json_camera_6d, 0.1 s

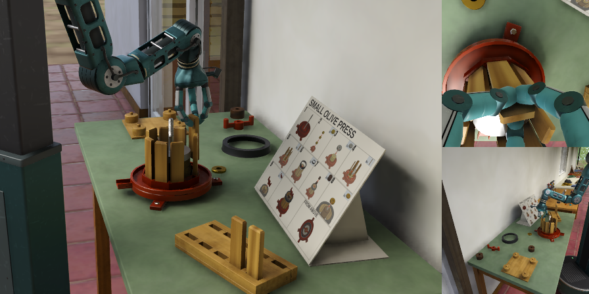R -67 -74 1737, 13 98 15, 10 13 -99, 4, tips 0 -6 148, 6 3 150, -16 9 153. Base. Camera 723, 3 -94 -35
{"arm": {"position": [-0.067, -0.074, 1.737], "rotation": [0.987, -0.141, 0.078, 0.097, 0.133, -0.986], "gripper": 0.004, "thumb": [0.000, -0.006, 0.148], "index": [0.006, 0.003, 0.150], "middle": [-0.016, 0.009, 0.153]}, "base": [0.000, 0.000, 0.000]}

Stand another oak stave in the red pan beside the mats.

{"arm": {"position": [-0.068, -0.074, 1.737], "rotation": [0.986, -0.146, 0.077, 0.097, 0.132, -0.987], "gripper": 0.031, "thumb": [0.000, 0.015, 0.133], "index": [-0.026, -0.015, 0.119], "middle": [0.023, -0.014, 0.120]}, "base": [0.000, 0.000, 0.000]}
